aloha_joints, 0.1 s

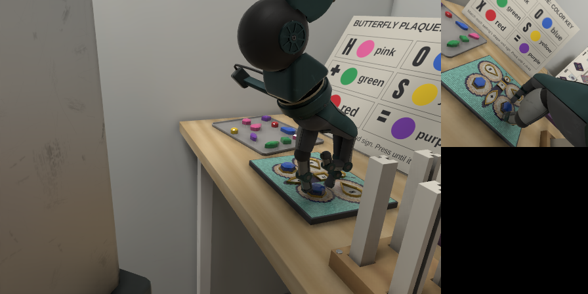R joints 44 93 117 -66 2, 297 -202 34, 1 2 -100, 70 -71 0, 14, tips 16 26 125, 15 68 126, 6 43 73. Torso joints 940. Base. Camera -175 -226 262, 87 33 -37, 37 -93 3
[0.760, 1.616, 2.035, -1.153, 0.036, 0.15, 0.016, 0.026, 0.125, 0.015, 0.068, 0.126, 0.006, 0.043, 0.073, 0.940, 0.000, 0.000, 0.000]

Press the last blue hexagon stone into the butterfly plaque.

[0.755, 1.549, 2.095, -1.080, 0.044, 0.15, 0.016, 0.026, 0.125, 0.015, 0.068, 0.126, 0.006, 0.043, 0.074, 0.940, 0.000, 0.000, 0.000]
